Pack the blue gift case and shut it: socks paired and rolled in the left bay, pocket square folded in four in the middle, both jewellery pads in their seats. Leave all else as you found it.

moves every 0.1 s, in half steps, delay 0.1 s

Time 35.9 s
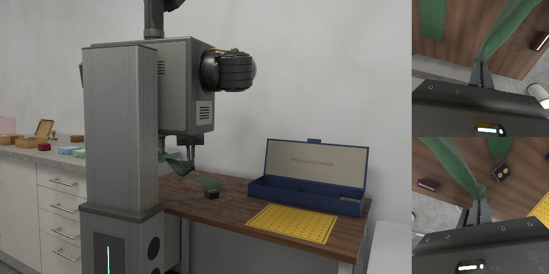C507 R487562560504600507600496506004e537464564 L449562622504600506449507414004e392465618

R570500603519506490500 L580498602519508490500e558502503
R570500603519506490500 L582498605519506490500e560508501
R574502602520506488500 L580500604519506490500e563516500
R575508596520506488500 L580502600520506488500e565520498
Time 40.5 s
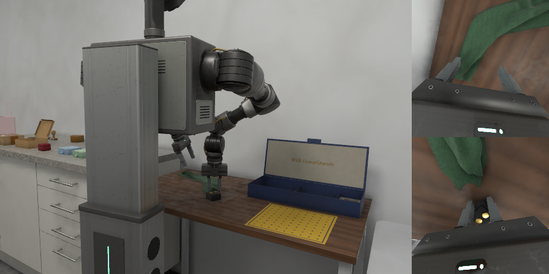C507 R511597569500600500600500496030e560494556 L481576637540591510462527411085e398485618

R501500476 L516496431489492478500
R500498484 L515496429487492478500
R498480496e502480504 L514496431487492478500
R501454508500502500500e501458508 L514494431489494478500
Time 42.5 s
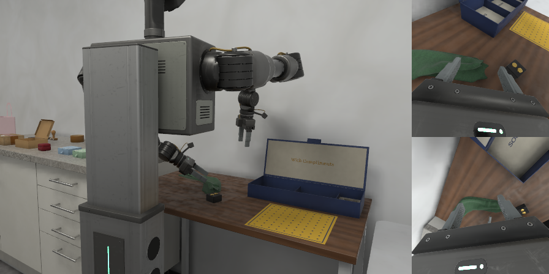C507 R546546607495599516525517405075e580463545 L504584586584554497493505400085e387524604

hold
hold
L508506501
L518512502500498500500
L534522502
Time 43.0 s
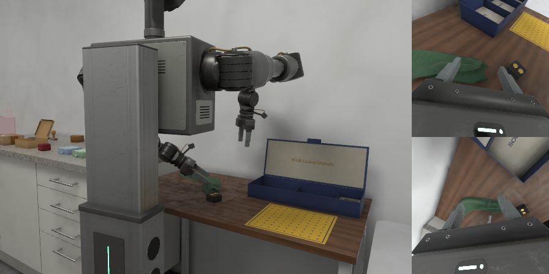C507 R546547607495599516525517405075e580463545 L505585587585553497493505400085e388524604

L544530501
L542536501
L530538502
L516538502
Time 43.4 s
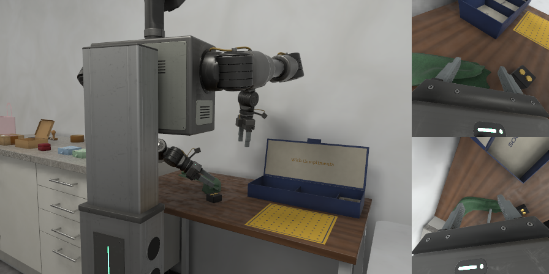C507 R546547607495599516525517405075e580463545 L511589587585553497494504400085e396528602

L504534500
L500526500
L500518500500500500460
L501508506500500500460
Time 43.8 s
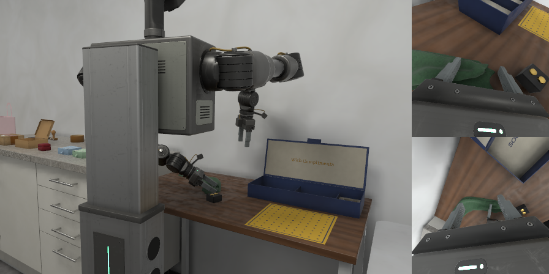C507 R546547607495599516525517405075e580463545 L514597587585553497494504400085e399532599

L500504514500498500460
L498502516500500500460
L498502516500500500490
L498504516500500502490
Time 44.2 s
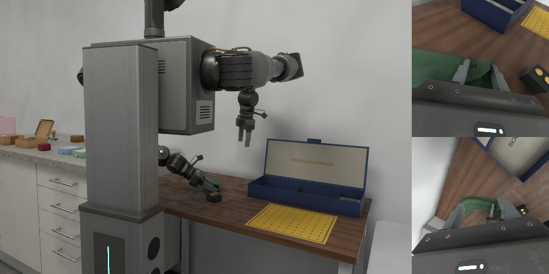C507 R546547607495599516525517405075e580463545 L515598589585553498494505400040e400532599

L500504516498500502490
L500504518498500502490
L500504514500500502490
L498504518500500502490
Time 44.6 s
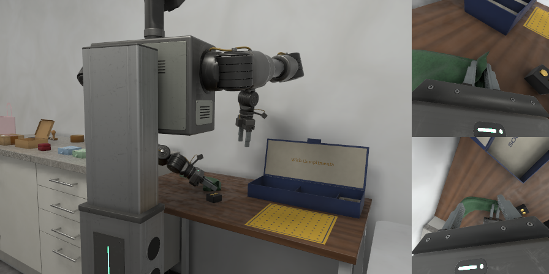C507 R546547607495599516525517405075e580463545 L515598593585553497494504400024e400531600

L498504518500500502490
L499504512500500502492
L500504504500500500495
L500504502500500500494
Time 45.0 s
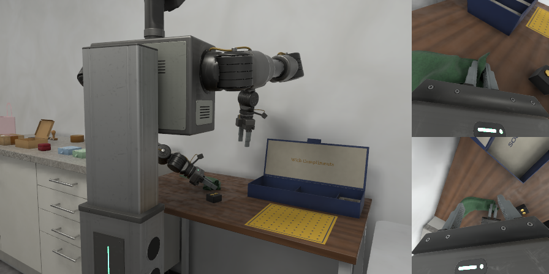C507 R546547607495599516525517405075e580463545 L515598595585553497494505400012e400530601

hold
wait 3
L498498500494496503500
L498490500490494503500
L498474500492494499500
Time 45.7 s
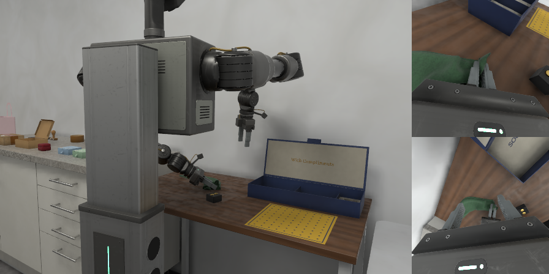C507 R546547607495599516525517405075e580463545 L515597596585553497495504400008e400530601

L500458500495494495500
L500448502497494488500e479488508
L500446502492492483500
L498446502471480476500
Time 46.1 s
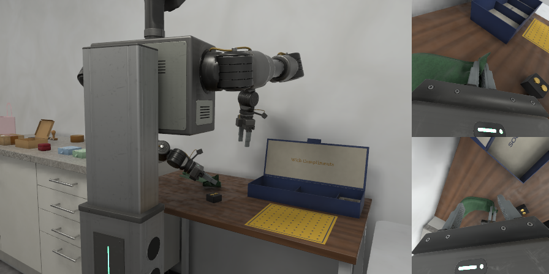C507 R546547607495599516525517405075e580463545 L515590596587550499499499400008e397528602

L500444502445470473500
L498448502427466469500
L500448502420466466500
L498456502416468466500
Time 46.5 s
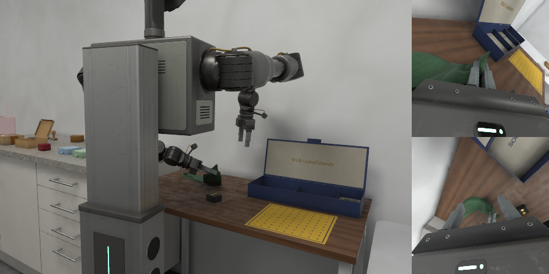C507 R546547607495599516525517405075e580463545 L514579596594534501513467407008e390532598

L500460502412470465500
L500470502410476465500
L500478504409480467500
L500486504407482469500
